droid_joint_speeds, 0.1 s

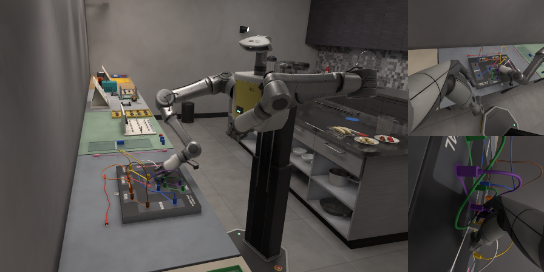R joints 76 26 -121 108 15 -94 77, 593 -104 51, 38 -69 -61, 85 52 -5, 16, tips 16 29 122, 17 75 124, 7 47 80, -11 44 71. L joints 94 108 -88 117 139 -61 20, 465 372 403, -42 -54 -73, -90 29 31, 14, tips 16 -29 122, 18 -72 124, 7 -47 80, -11 -43 71. Torso joints 846. Base. Camera 1185 1221 759, -52 -79 -32, -84 53 4

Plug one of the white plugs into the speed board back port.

[0.08, -0.07, 0.15, 0.19, 0.15, -0.23, -0.06, 0.85, 0.000, 0.000, 0.000, 0.000, 0.000, 0.000, 0.000, 0.000, 0.000, 0.000, 0.000, 0.000, 0.00, 0.01, 0.00, 0.00, 0.00, 0.00, -0.01, 0.86, 0.000, 0.000, 0.000, 0.000, 0.000, 0.000, 0.000, 0.000, 0.000, 0.000, 0.000, 0.000, 0.000, 0.000, 0.000, 0.00]
